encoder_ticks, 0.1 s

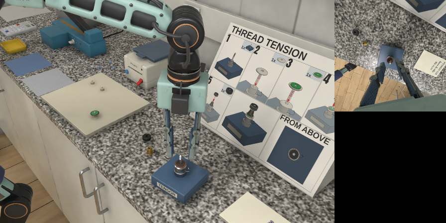R joints 27 62 22 49 -21 72 -82, 665 -213 112, -1 0 -100, 95 -31 -1, 35. Torso joints 379. Base. Camera 551 -778 621, 12 81 -58, 99 -15 0
2361,2758,2300,2606,1813,2866,1119,35,379,0,0,2048

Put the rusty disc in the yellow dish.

2360,2772,2296,2617,1810,2841,1123,35,379,0,0,2048
